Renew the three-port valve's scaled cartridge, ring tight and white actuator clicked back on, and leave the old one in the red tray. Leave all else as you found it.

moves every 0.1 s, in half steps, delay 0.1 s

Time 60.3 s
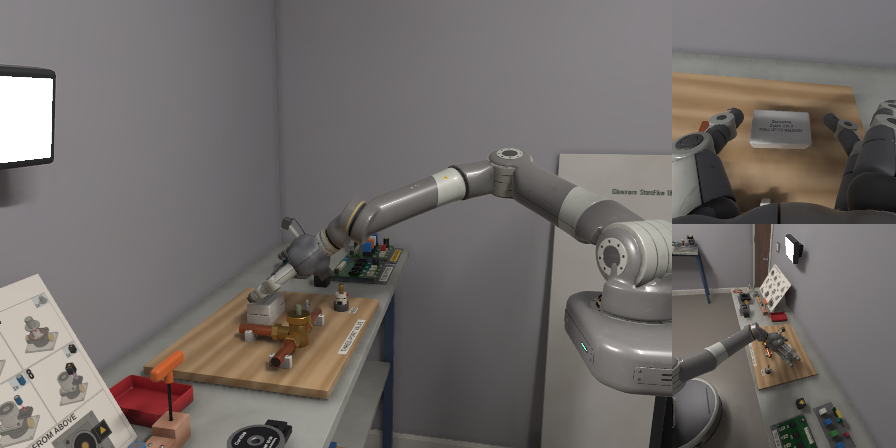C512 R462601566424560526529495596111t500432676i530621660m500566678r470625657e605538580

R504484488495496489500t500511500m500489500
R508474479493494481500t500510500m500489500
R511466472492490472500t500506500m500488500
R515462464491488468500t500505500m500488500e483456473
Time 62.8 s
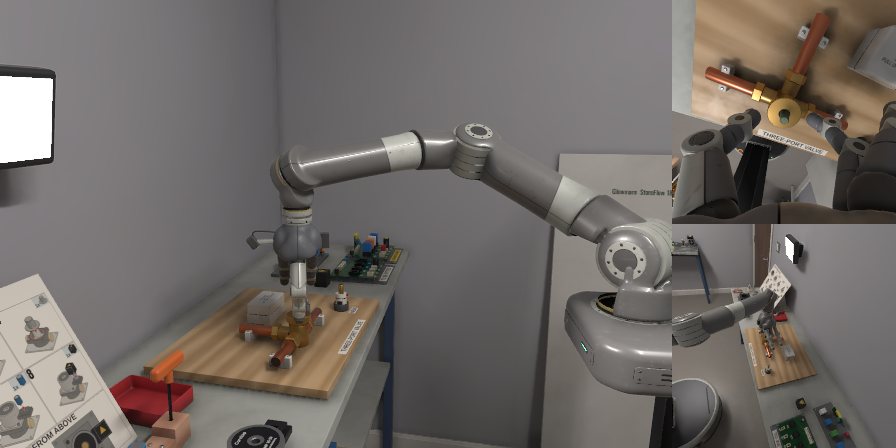C512 R482600527500600500493500600060t500457676i530625657m500541678r470623658e576523555

R500514500t500505500m500495500
Rt500505500m500495500
Rt500505500m500495500
Rt500505500m500495500
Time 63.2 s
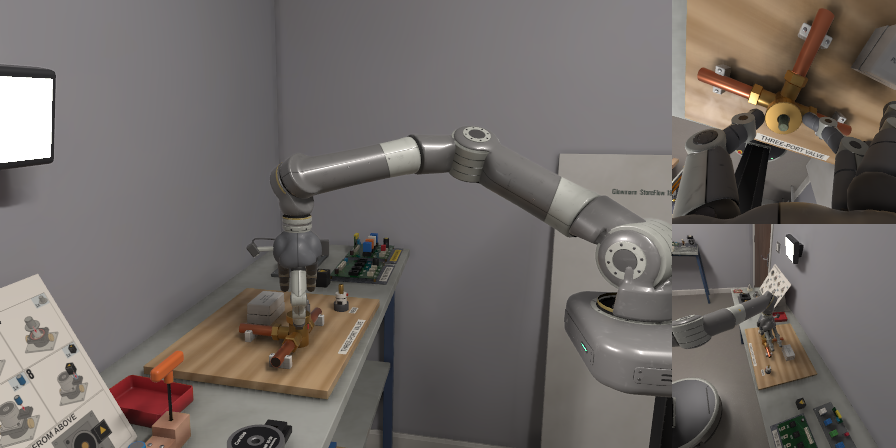C512 R482603527500600500493500600051t500462676i530625657m500535678r470623658e576524555

R500500500500496500500t500505499i500499501m500491498r500501499
R500500500500484500500t500516495i500494505m500474491r500498502e497514507
R501500502500466500500t500527490i500493506m500459482r500494505
R500500500500434500500t500530489i500493506m500455480r500491507
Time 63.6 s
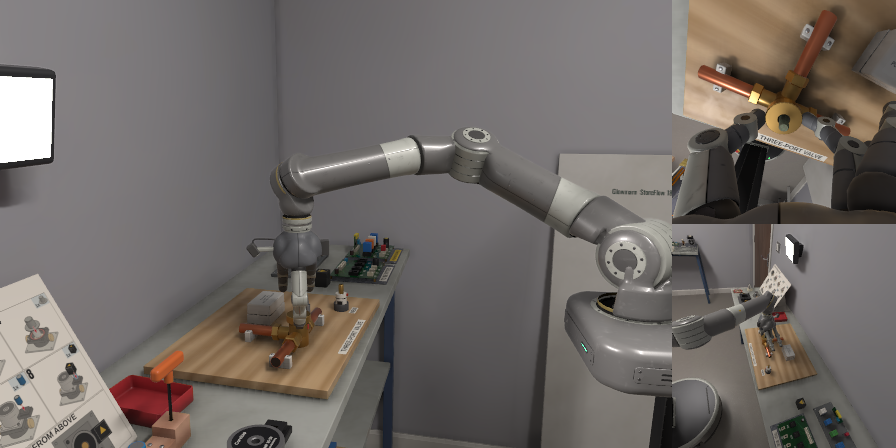C512 R482603527500600500484500599045t500464676i530622659m500532678r470622659e576526557

R500500500500406500500t500531489i500492506m500455480r500490507
R500498500500396500500i500492506r500493505e493552519
R500498500500394500500i500492506
R500498500500394500500i500492505r500501499e491552513
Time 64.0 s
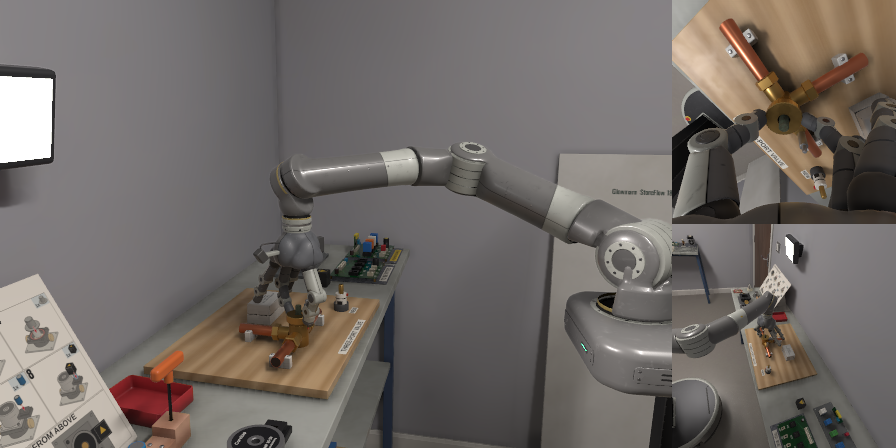C512 R482603527500600500430500572043t500466675i530614665m500532677r470608670e575534560

R500498500502394499500i500492505r500502499
R500498500500396500500i500492505e490552506
R500498500500394500500i500492505
R501498502500394500500e489554502
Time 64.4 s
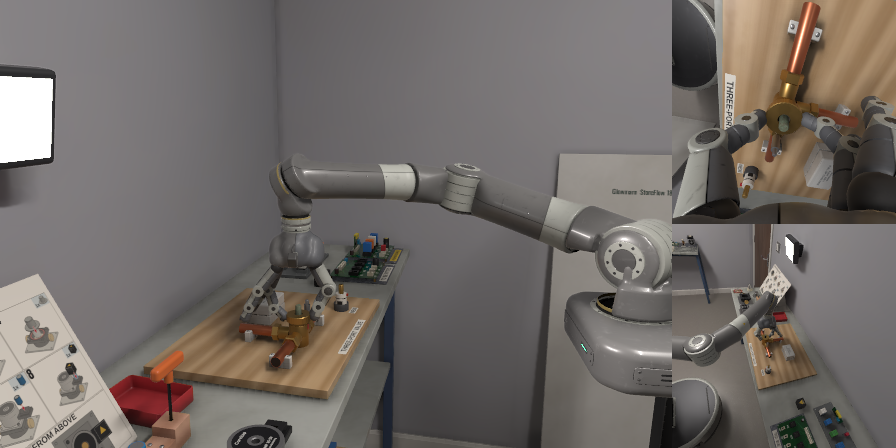C512 R482603527500600499401500488043t500466675i530604672m500532677r470606672e573549562

R500498500501398502500
R500498500501414502500
R501498502502436499500
R500498500502466499500
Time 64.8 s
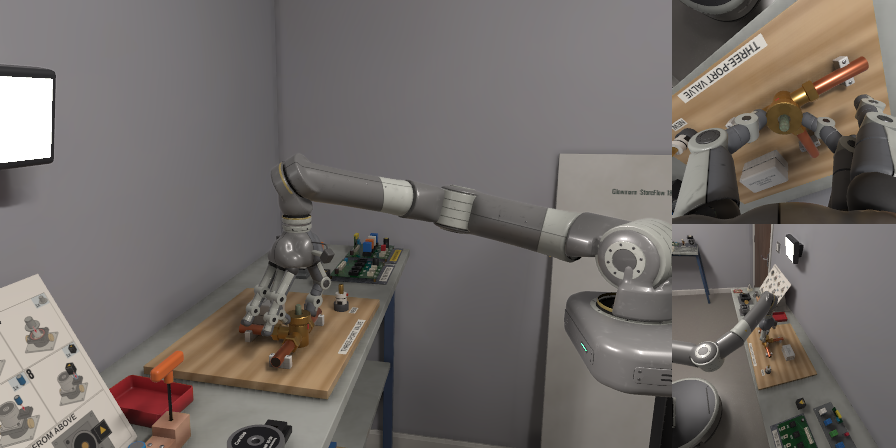C512 R482603527500600500429499430043t500466675i530599675m500533678r470607671e571557562

R500498500500488500500
Re500506500
hold
hold
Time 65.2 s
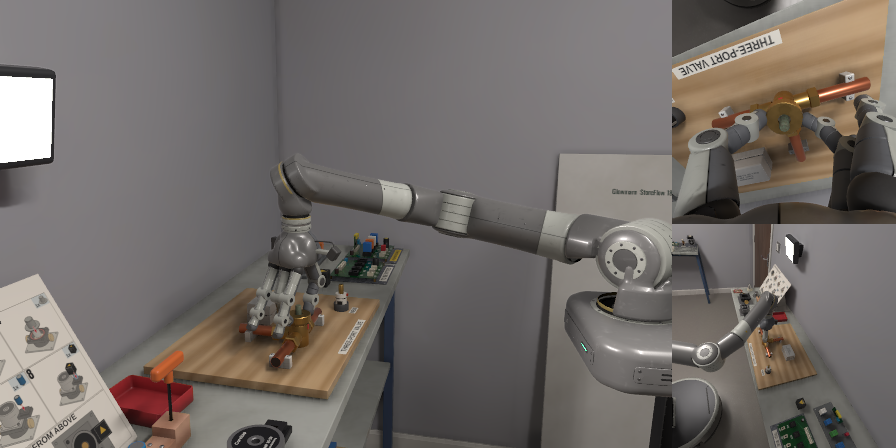C512 R482603527500600500442500419043t500466675i530599675m500533678r470607671e571559562

hold
Rt500515496m500475493r500501500
R501496502500504500500t500500501m500499500
R501494502500516500500t500498500m500501500
R500492500500536500500t500497500m500502500
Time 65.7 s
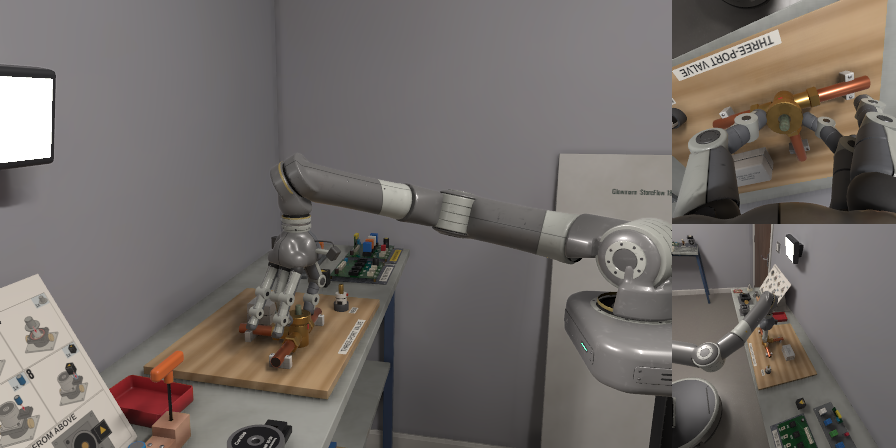C512 R482602527500600500439500421046t500465676i530599675m500534678r470607671e571558562

R502492499500566500500t500497499m500502499r500499501e506464501
R502494499500592500500t500495500i500507496m500504500r500504497e511456502
R500496500500604500500t500495500i500514491m500504500r500511492
R500494500500606500500i500515491r500508494e510448496
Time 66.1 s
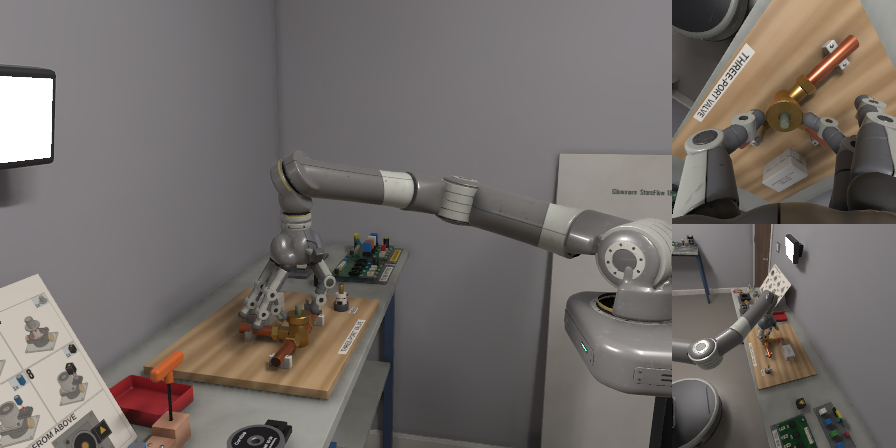C512 R482601527500600500403500476055t500460676i530604672m500538678r470609670e573547562

R500494500498604501500i500514490
R502496499498604501500i500513490r500511491
R501496502500606500500i500510492
R500496500500606500500i500507494e508450486
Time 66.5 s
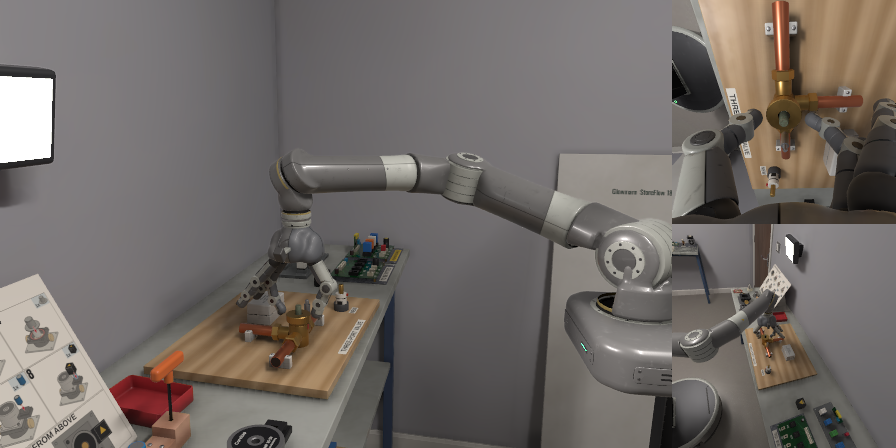C512 R482600527500600500416500554058t500458676i530621660m500540678r470619662e575534559

R500496500498604501500
R500496500498604501500r500504497
R502494499500604500500i500501499e507452477
R501494497500604500500
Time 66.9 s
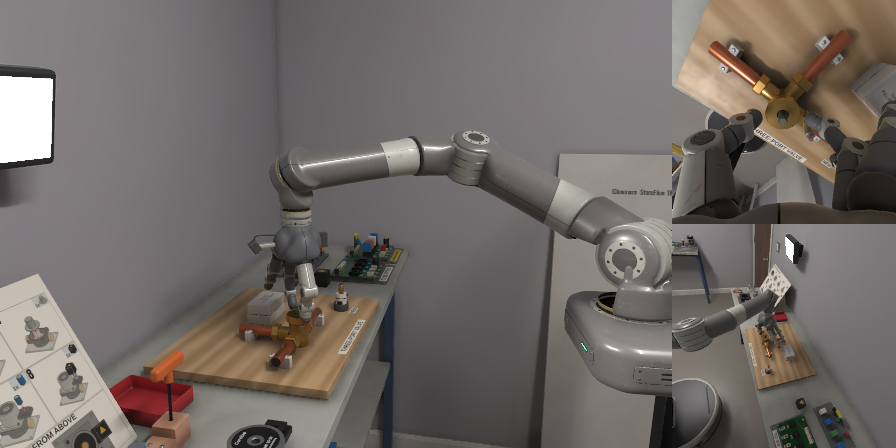C512 R482599527500600500472500596058t500458676i530624658m500540678r470623659e576526557

R500496500500604500500
R500496500500604500500
R500498500500604500500e501464471
R500500500500604500500
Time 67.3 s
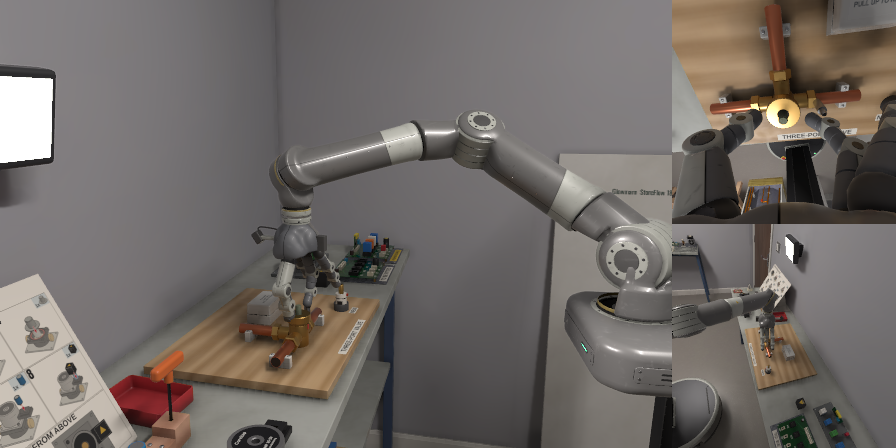C512 R482599527500600500560500580058t500458676i530624657m500540678r470625657e577514548

R500500500500604500500
R499498498500604500500
R500498500500600500500e498478475
R501500502500596500500e499492491
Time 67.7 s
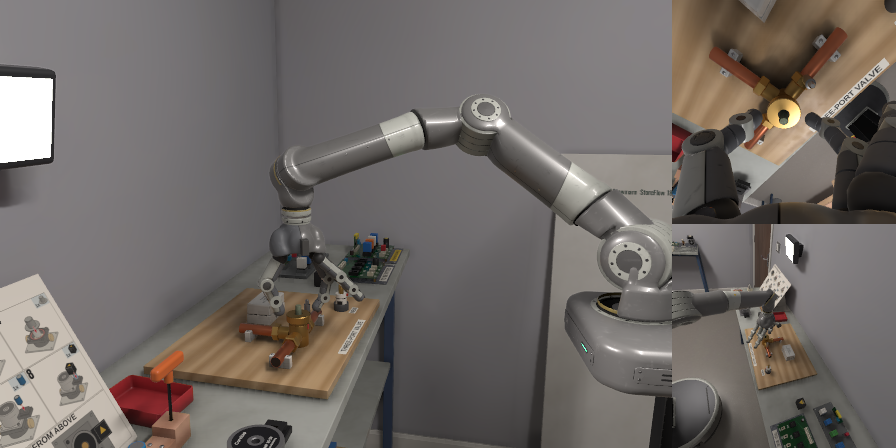C512 R482599527500600500598500522058t500458676i530624657m500540678r470625657e577508542

R500500500500594500500e499500498
R500500500502594499500e498502501
R500500500500594500500e498502501
R500502500500594500500e500500500
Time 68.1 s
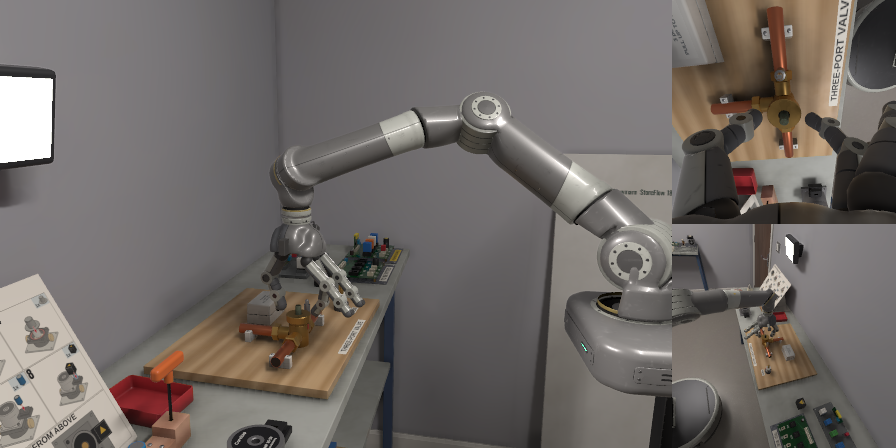C512 R482599527500600500587500451058t500458676i530624657m500540678r470625657e577507541

R502504499500596500500e499500498
R501504497500596500500e499500498
R500504500500590500500e497502499
R499502503500576500500e498502501
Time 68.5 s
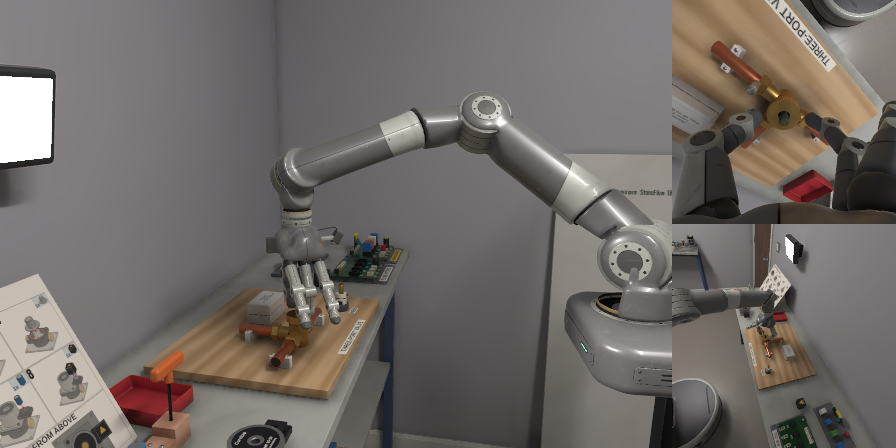C512 R482600527500600500531500405058t500458676i530624657m500540678r470625657e577507541

R501502502500556500500e499502503
R500502500500530500500
Re500508507
hold
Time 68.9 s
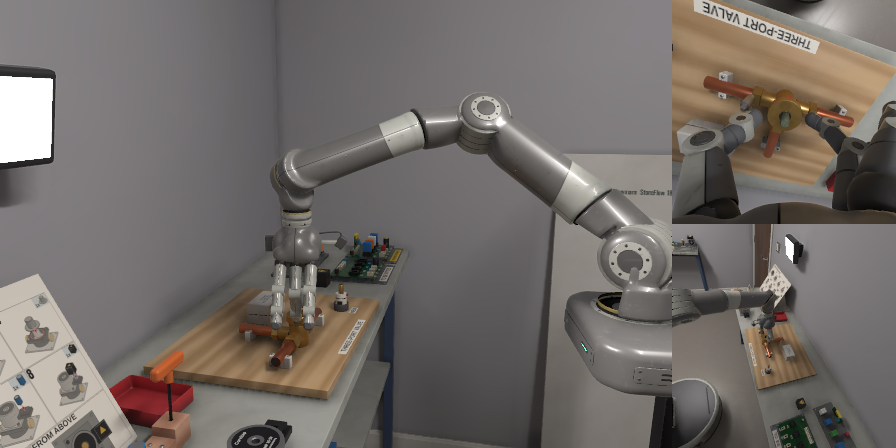C512 R482600527500600500496500400058t500458676i530624657m500540678r470625657e577507541

hold
R502500499500500500500
hold
Rt500505500m500495500
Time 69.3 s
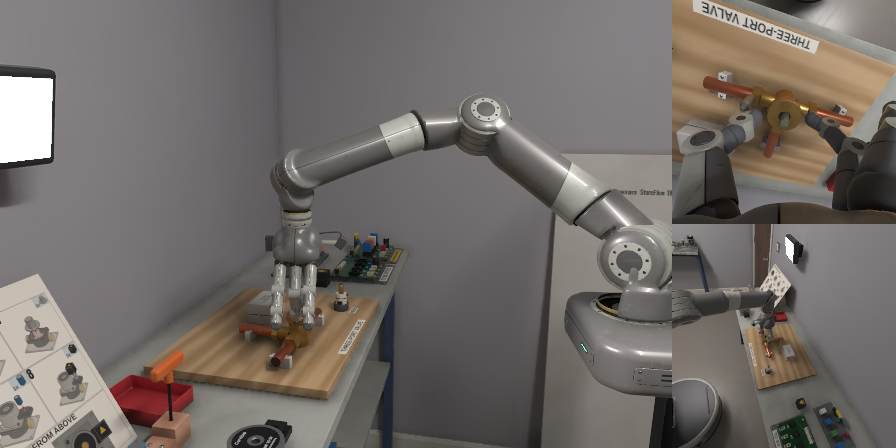C512 R482600527500600500496500400058t500458676i530624657m500540678r470625657e577508542

hold
R500502500m500495500e499510510
Rt500505500m500495500
R500502500t500505500m500495500
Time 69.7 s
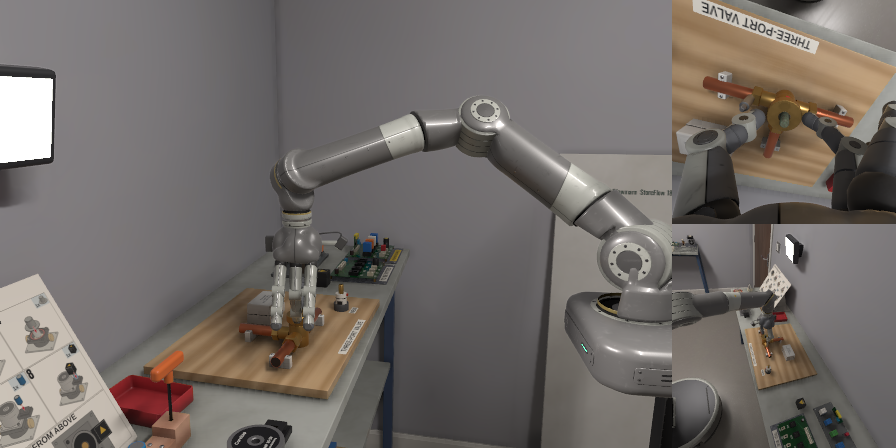C512 R482600527500600500496500400050t500462676i530624657m500535678r470625657e577509543

Rm500499500
R501500502500496500500t500505500
R501500502500480500500t500503499m500494498r500499501
R500500500500458500500t500508498i500494505m500484496r500494506
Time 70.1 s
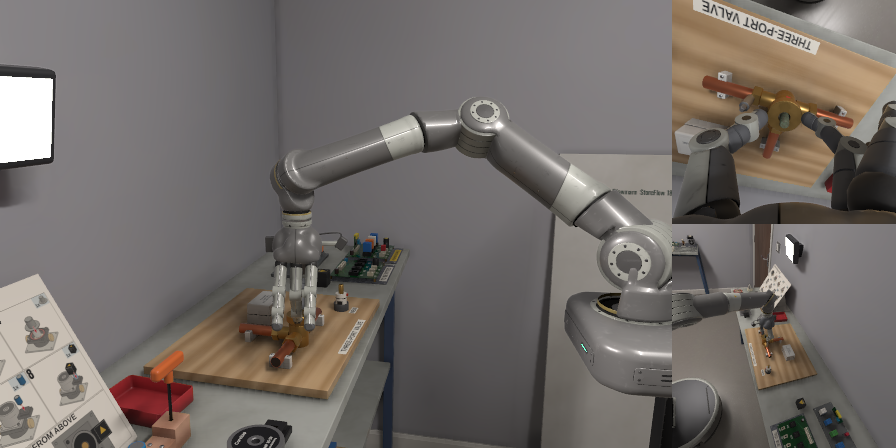C512 R482601527500600500500500400045t500466676i530624657m500535678r470625657e577509543

R500500500500428500500t500512497i500493506m500475493r500493506
R500500500500402500500t500511497i500493506m500480494r500493506e498536534
R501502502500394500500t500508498i500492506m500487497r500492506
R499502503500394500500t500504499i500492506m500494499r500492506e498544534
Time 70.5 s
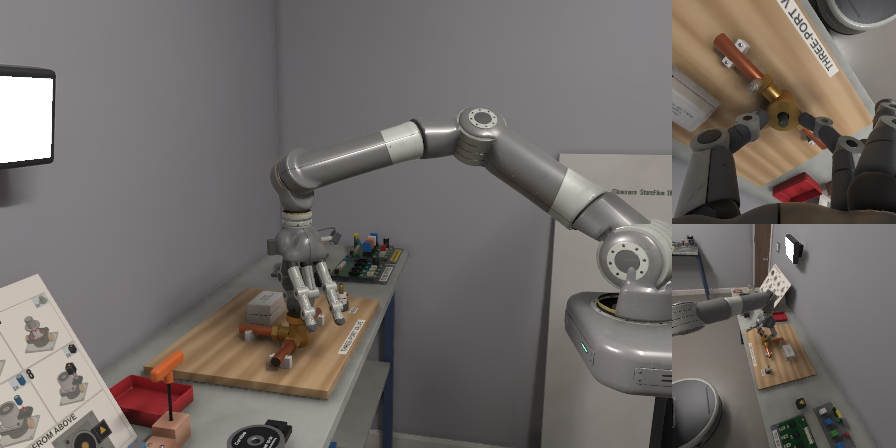C512 R482600527500600500557500418040t500467675i530618663m500530677r470618663e577514548

R500502500500392500500i500495504r500495503
R500504500500392500500i500497502e495548529
R500502500500392500500i500500499
R500502500500392500500i500502498r500501499e492554524
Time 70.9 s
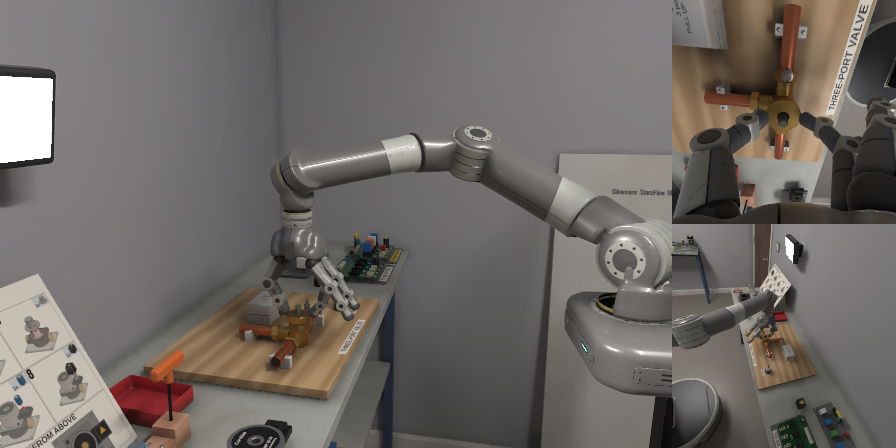C512 R482600527500600500599500486041t500467675i530611668m500531678r470611667e577524555

R500504500502392499500
R500504500500394500500e490556518
R502502499500392500500
R502504499500392500500e489556512
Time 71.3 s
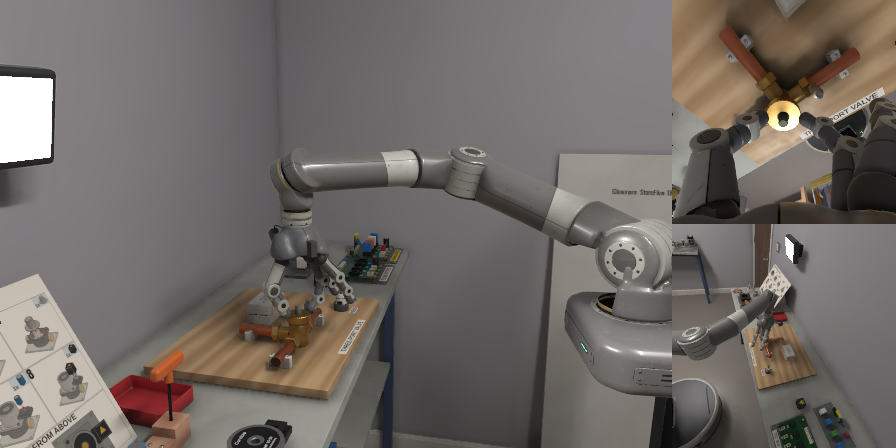C512 R482600527499600500569501572041t500467675i530614666m500531678r470612666e575538561

R501504497502392499500
R501502497502392499500t500505499r500501499e489556505
R502504499500392500500
R502504499499394498500e485558498
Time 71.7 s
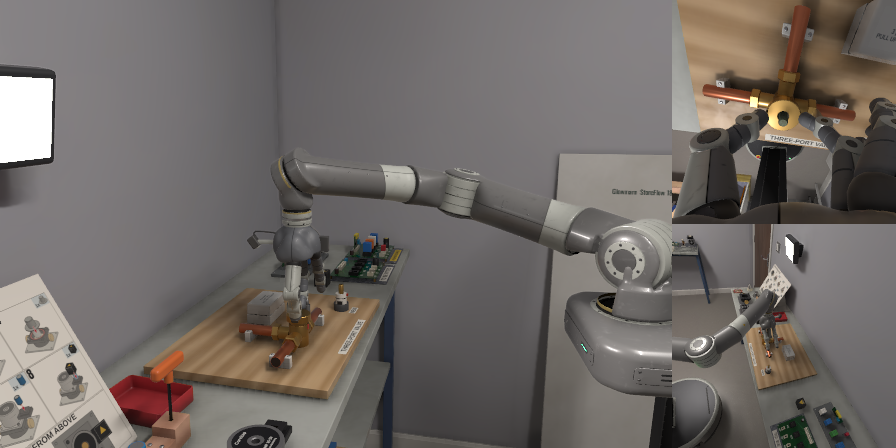C512 R482600527499600500504500600041t500467675i530614665m500531678r470613666e573547562

R502504499502394499500
R502504499502392499500e486554492
R502504499502392499500
R502504499500392500500
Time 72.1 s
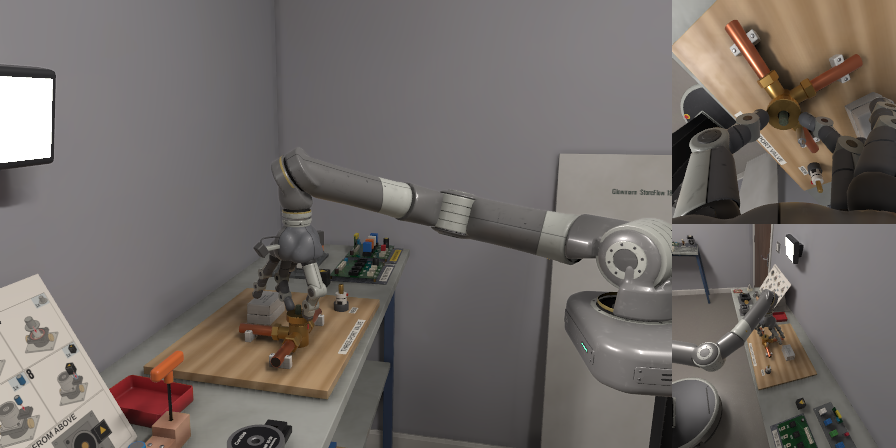C512 R482600527500600500429500570040t500468675i530614665m500531678r470613665e570559561

R502504499500392500500e486554485
R502504499502392499500
R502504499502392499500m500491498e485544481
R502504499502394499500
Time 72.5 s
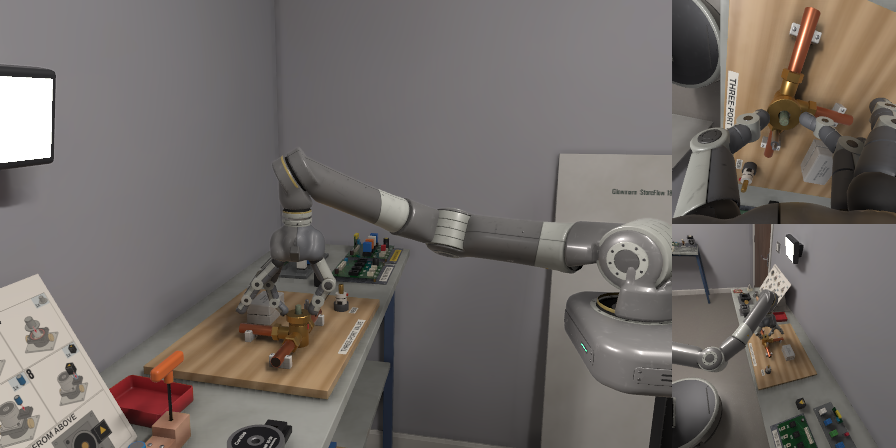C512 R482600527500600500400499495040t500468675i530614665m500532678r470613665e568569559

R500504500502400499500t500502500
R500506500502406499500
R502504499502418499500
R502504499502432499500e502494503
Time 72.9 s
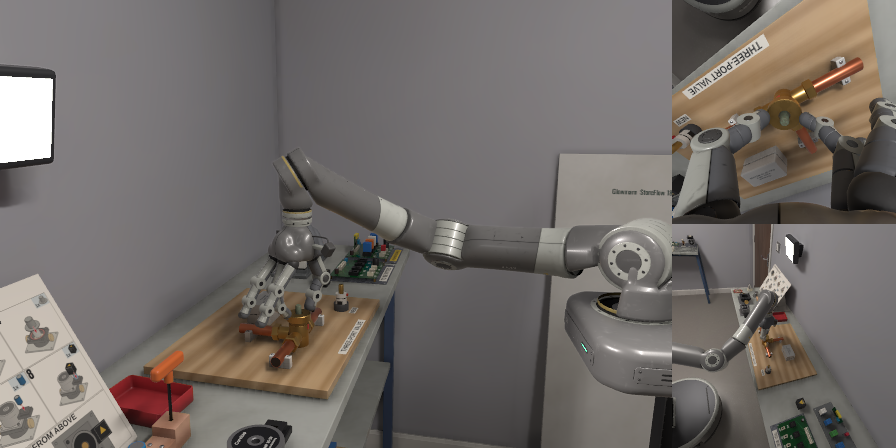C512 R482600527499600500431499428040t500469675i530614665m500531678r470613665e566575556

R500506500501460497500
hold
R502504499500498500500
hold
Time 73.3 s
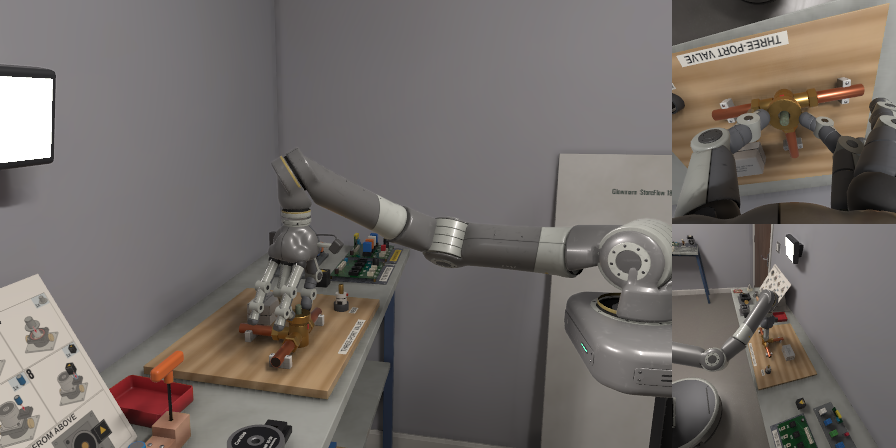C512 R482600527500600500451500413039t500469675i530614665m500531678r470613665e566574556

hold
Rm500493499
R503502501501504497500t500501500m500497500e503486505
R502500499501518497500t500499500m500501500e508468512
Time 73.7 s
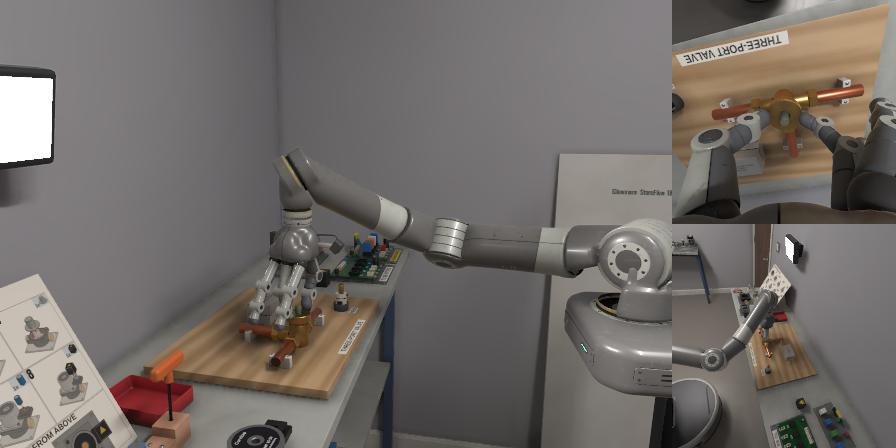C512 R482600527500600500451500413040t500469675i530614665m500531678r470613665e566574556

R502498499500536500500t500498500m500502500e511458517
R501496502500568500500t500496500m500503500
R500496500500596500500t500495500m500504500e514454515
R500496500500606500500t500491500i500505497m500508500r500505497
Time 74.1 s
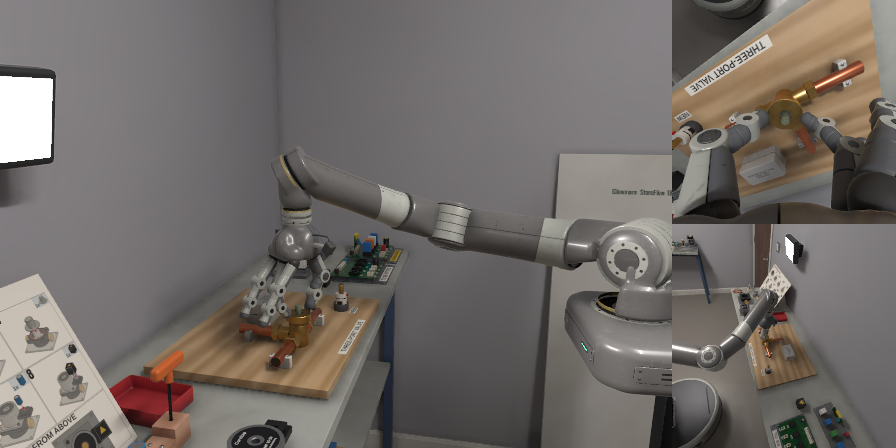C512 R482599527500600501415500447046t500466675i530614665m500534678r470613665e569563560

R500496500498606501500i500508494m500506500r500508495e515450512
R500496500498606501500i500508494r500508494
R502500499498606501500i500505495m500501500r500506495e514452508
R500500500500608500500i500505496
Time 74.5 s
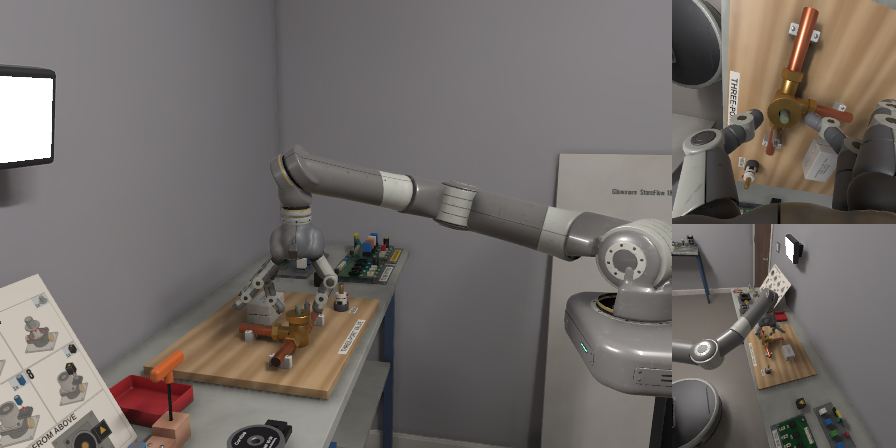C512 R482599527500600500404500527058t500459675i530621661m500540678r470620661e572551562

R500500500500606500500i500504496r500505496e512456500
R500498500498596501500i500505496e510470501
R502500499498588501500
R500500500500590500500e508460495
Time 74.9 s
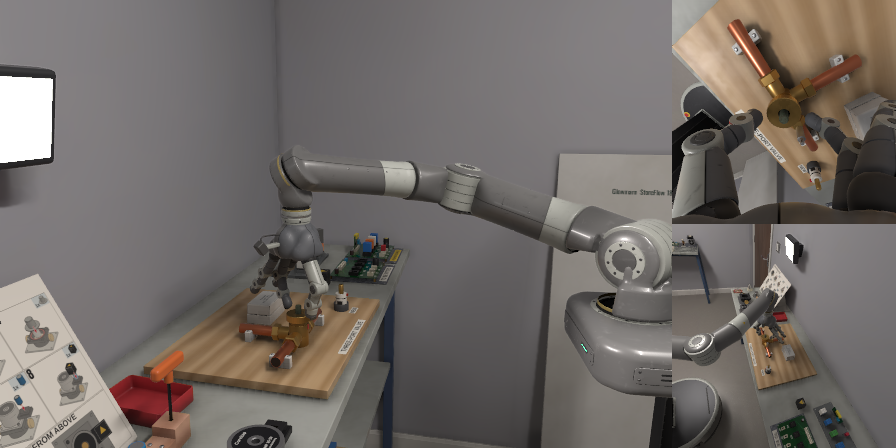C512 R482599527500600500450500586058t500459675i530624658m500540678r470624657e574541561

R500498500500598500500i500501499
R500500500500604500500e509450487
R500498500500606500500
R500498500500606500500e508452483
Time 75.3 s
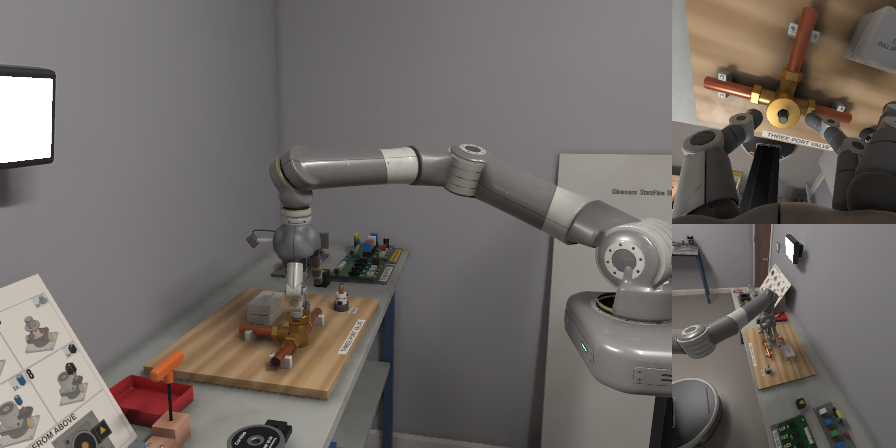C512 R482599527500600500516500599058t500459675i530625657m500540678r470625657e575533559

R500498500501606502500
R502500499500606500500
R501500497500606500500e504456473
R499500498500606500500
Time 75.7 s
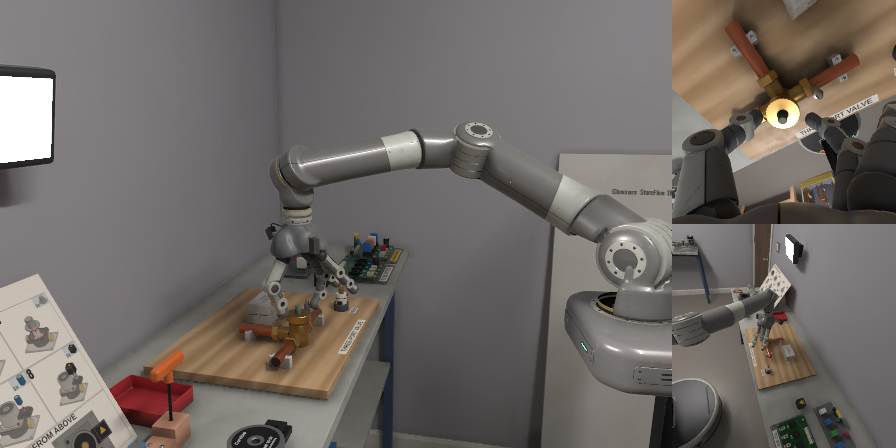C512 R482599527500600500584500555058t500459675i530625657m500540678r470625657e577522554

R499500503500606500500
R500498500500606500500e501462468
R500498500500606500500
R500502500500602500500
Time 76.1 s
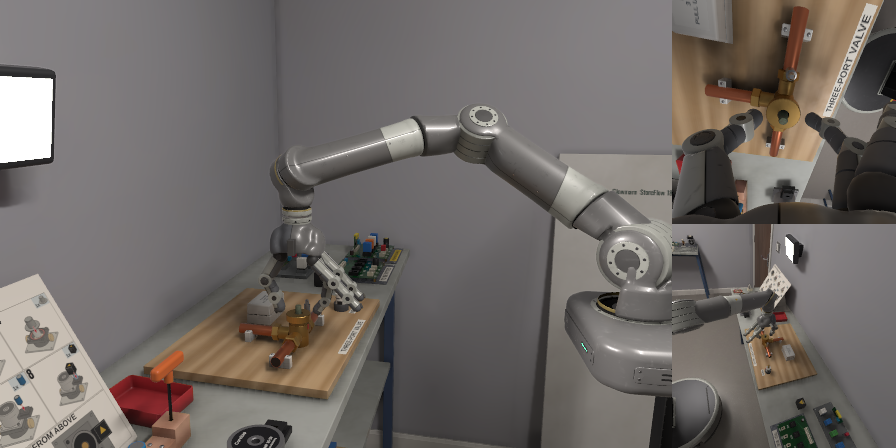C512 R482599527500600500594500465058t500459675i530625657m500540678r470625657e577511546

R500502500500598500500e498474471
R500502500500594500500e498488482
R501502502500594500500e498496494
R500502500500592500500e499500498
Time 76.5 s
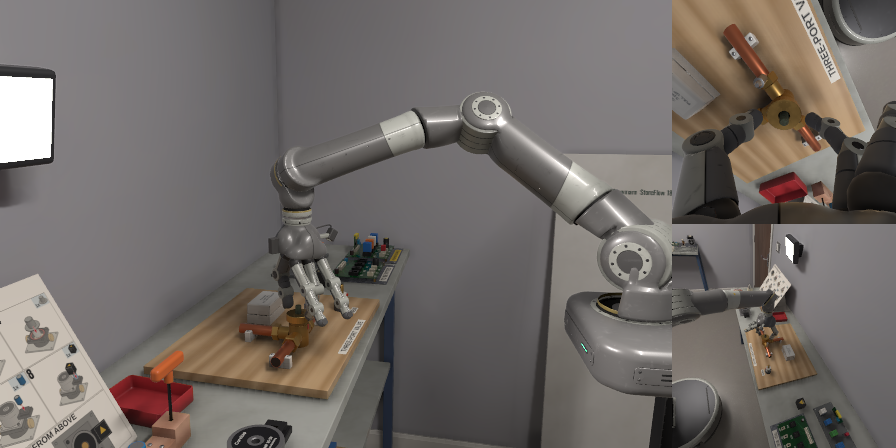C512 R482599527500600500552500415058t500459675i530625657m500540678r470625657e577507541

R500504500500582500500e497500499
R500504500500564500500e498502501
R500502500500536500500
Re500508507
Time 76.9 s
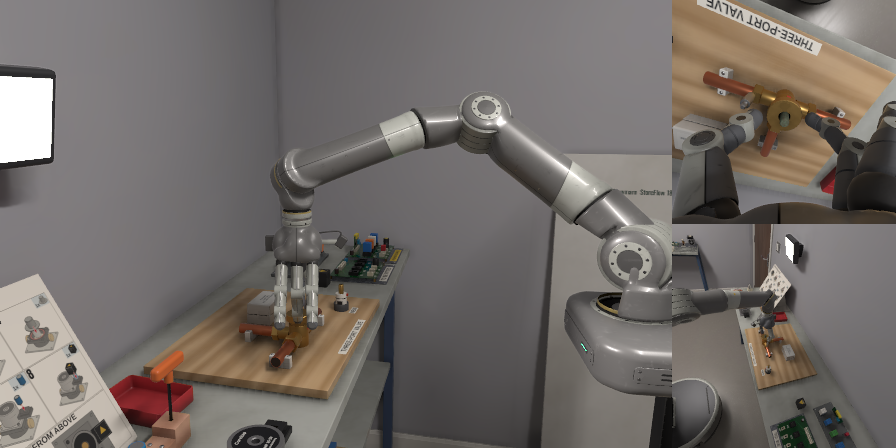C512 R482600527500600500499500400058t500459675i530625657m500540678r470625657e577507541

hold
R501500502
R500500500500500500500
hold
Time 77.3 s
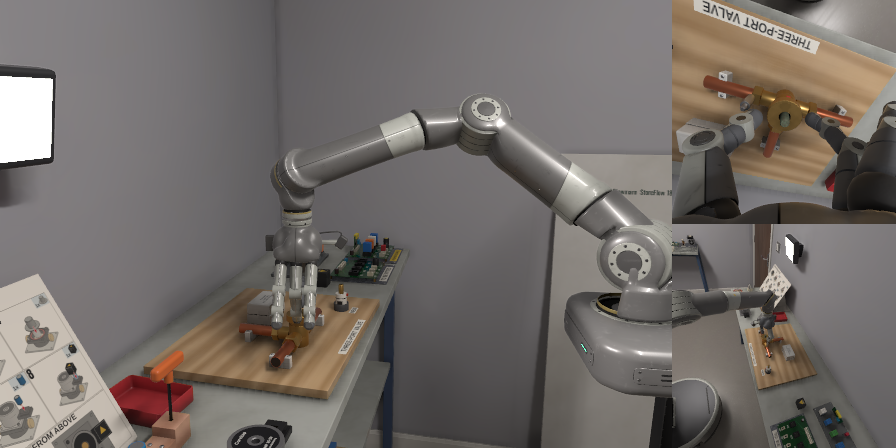C512 R482600527500600500497500400058t500459675i530625657m500540678r470625657e577508542

Rt500503501m500496500
R501502502t500504501m500495500e500506507
Rm500495500e498510511
R500504500t500505500m500495500
Rt500506500m500495500
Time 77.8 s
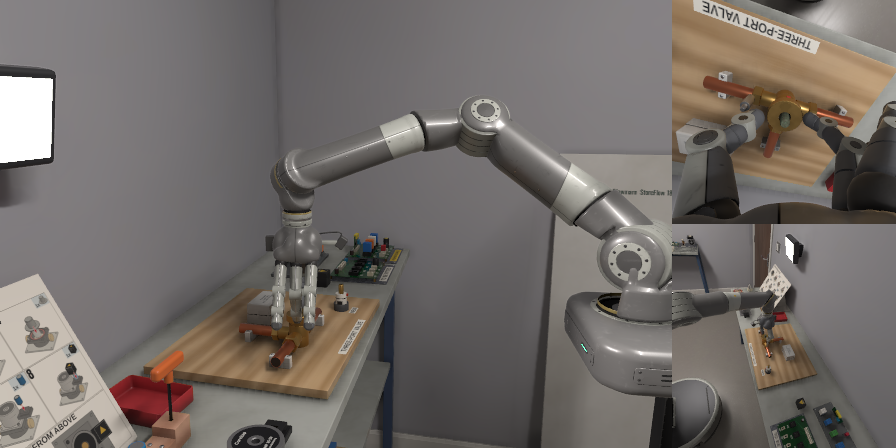C512 R482600527500600500497500400051t500461676i530625657m500536678r470625657e577509543

Rm500499500
R501500502500498500500t500502500m500501500
R501500502500484500500t500505499i500498502m500491498r500498502
R500500500500464500500t500510497i500494505m500481495r500494505
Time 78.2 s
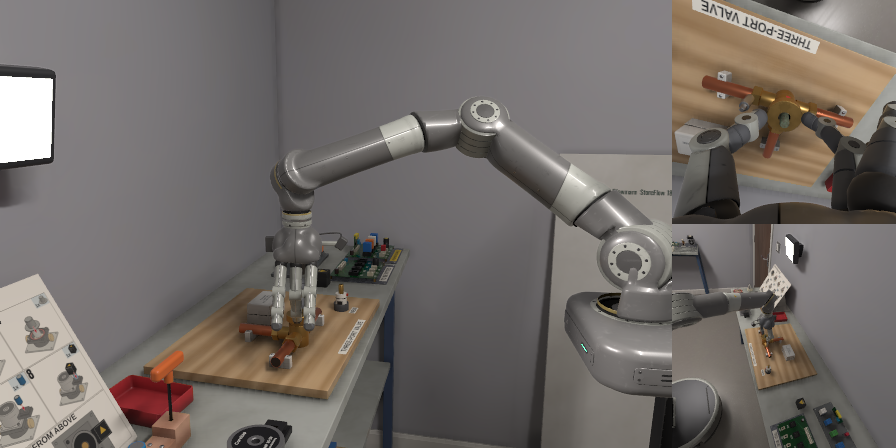C512 R482601527500600500498500400047t500465676i530625657m500535678r470625657e577509543

R500500500500434500500t500515495i500493506m500475492r500493506
R500500500500406500500t500514496i500492506r500492506e497534533
R500502500500394500500t500515496i500492506m500477493r500492506
R500502500500392500500t500511497i500492506m500483496r500492506e498544534
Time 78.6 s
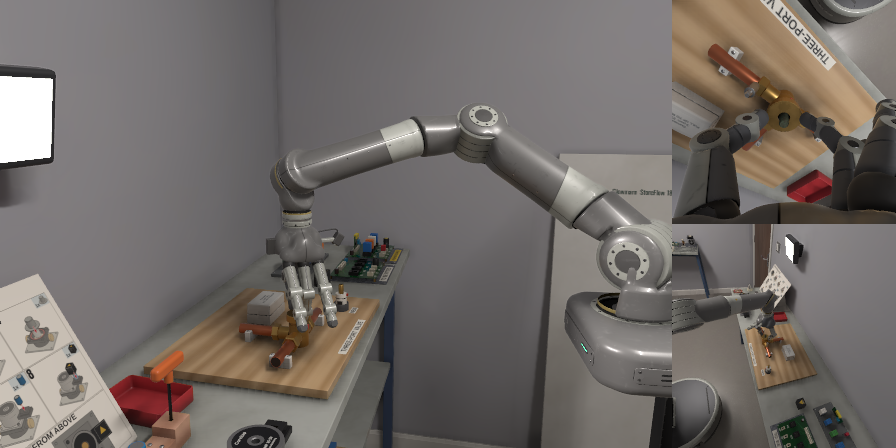C512 R482600527500600500554500416042t500467676i530617663m500532677r470617663e577516550

R500502500502392499500t500507499i500492505m500489498r500492505
R500502500500392500500t500504499m500493499r500494504e495548529
R502502499500394500500i500498501r500498501
R500502500500394500500i500502498r500502499e496554527
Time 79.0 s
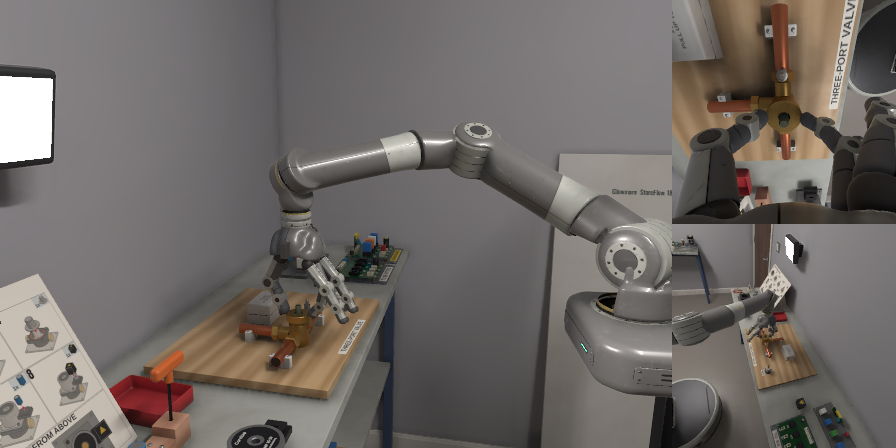C512 R482600527500600500596500473043t500466676i530608669m500532678r470609669e576523555

R500502500500392500500i500504498r500504498
R500502500500392500500t500506499i500504498r500504497e493554519
R502502499500394500500i500503498
R502502499500394500500r500502498e489554512
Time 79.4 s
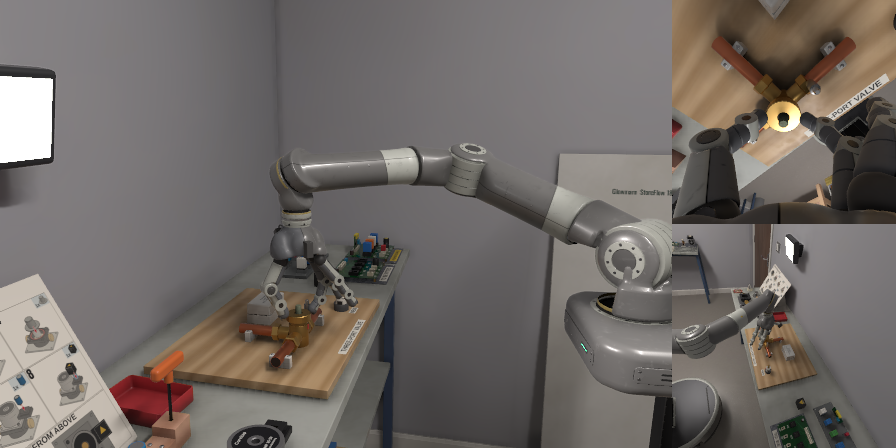C512 R482600527500600500585500553044t500465676i530612667m500532678r470612667e575535560

R502502499500392500500
R502502499500392500500e487556506
R502502499502392499500
R502502499500392500500e488556500
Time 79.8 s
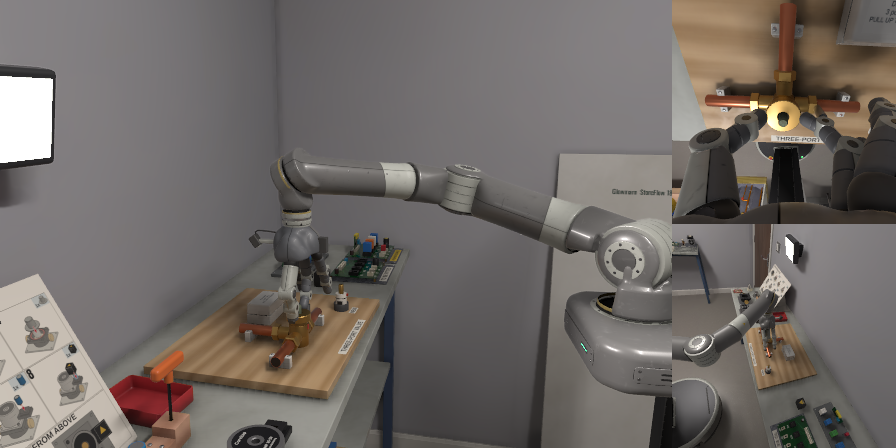C512 R482600527500600500508500600044t500465676i530613666m500532678r470614665e572549562

R502502499500394500500
R502502499500394500500e487554494
R502502499502392499500
R502502499502392499500e485552488
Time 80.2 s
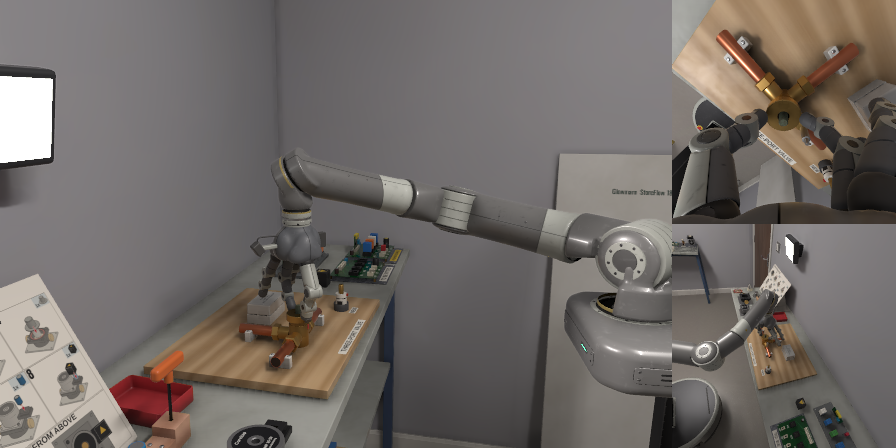C512 R482600527500600499432500573044t500465676i530613666m500532678r470614665e570561561

R503502501500392500500
R500504500500392500500e489546486
R500502500502392499500e484544479
R502502499502394499500
